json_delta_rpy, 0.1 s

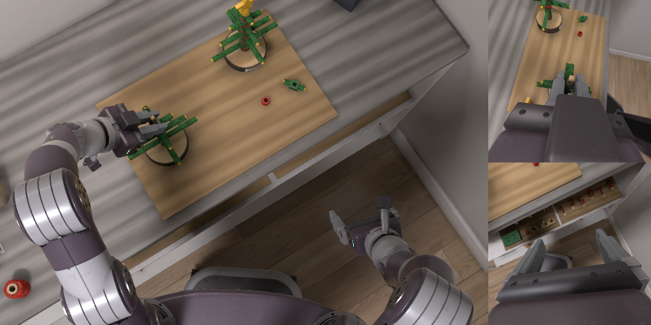R 332 -228 971, 56 21 -80, 35 -94 0, 94. L 488 211 1011, 43 -59 -68, -81 -59 0, 21. Base. Camera 148 8 2163, 22 1 -97, 7 -100 1

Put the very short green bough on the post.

{"left": {"position": {"x": 0.5, "y": 0.1, "z": -0.5}, "grip": 0.41}}
